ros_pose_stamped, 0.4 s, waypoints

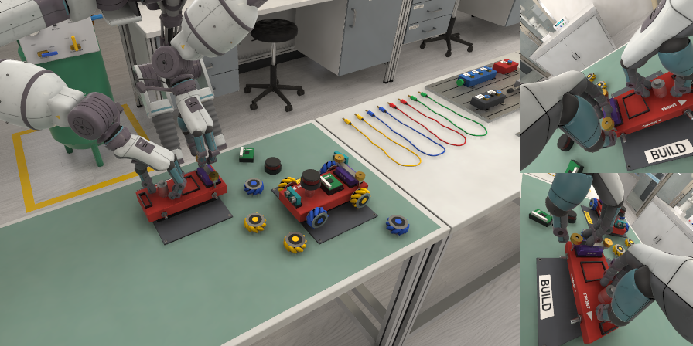R 563 -283 76, 0 1 -100, 65 76 0, 38, tips 21 29 153, 34 87 155, 9 87 154. L 521 -157 108, 4 0 -100, -99 -13 -4, 35, tips 21 -30 153, 34 -86 154, 9 -86 154. Base. Camera 1369 -455 780, -67 38 -64, 50 86 -1
right_pose: {position: {x: 0.5633, y: -0.2830, z: 0.0760}, orientation: {x: -0.346, y: -0.938, z: -0.003, w: 0.002}}
right_gripper: {position: 0.0379}
right_thumb: {thumb_x: 0.0211, thumb_y: 0.0286, thumb_z: 0.1529}
right_index: {index_x: 0.0337, index_y: 0.0870, index_z: 0.1549}
right_middle: {middle_x: 0.0087, middle_y: 0.0869, middle_z: 0.1543}
left_pose: {position: {x: 0.5212, y: -0.1571, z: 0.1079}, orientation: {x: -0.752, y: 0.659, z: -0.015, w: 0.016}}
left_gripper: {position: 0.0353}
left_thumb: {thumb_x: 0.0211, thumb_y: -0.0302, thumb_z: 0.1532}
left_index: {index_x: 0.0337, index_y: -0.0858, index_z: 0.1543}
left_middle: {middle_x: 0.0091, middle_y: -0.0860, middle_z: 0.1541}
base: {forward: 0.0000, left: 0.0000, turn_left: 0.000}

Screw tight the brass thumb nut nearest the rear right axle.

right_pose: {position: {x: 0.5621, y: -0.2840, z: 0.0642}, orientation: {x: -0.351, y: -0.936, z: 0.002, w: 0.003}}
right_gripper: {position: 0.0363}
right_thumb: {thumb_x: 0.0214, thumb_y: 0.0321, thumb_z: 0.1539}
right_index: {index_x: 0.0343, index_y: 0.0898, index_z: 0.1558}
right_middle: {middle_x: 0.0081, middle_y: 0.0878, middle_z: 0.1553}
left_pose: {position: {x: 0.5223, y: -0.1584, z: 0.1064}, orientation: {x: -0.747, y: 0.664, z: -0.015, w: 0.013}}
left_gripper: {position: 0.0194}
left_thumb: {thumb_x: 0.0212, thumb_y: -0.0406, thumb_z: 0.1532}
left_index: {index_x: 0.0337, index_y: -0.0765, index_z: 0.1543}
left_middle: {middle_x: 0.0091, middle_y: -0.0768, middle_z: 0.1541}
base: {forward: 0.0001, left: 0.0001, turn_left: 0.000}
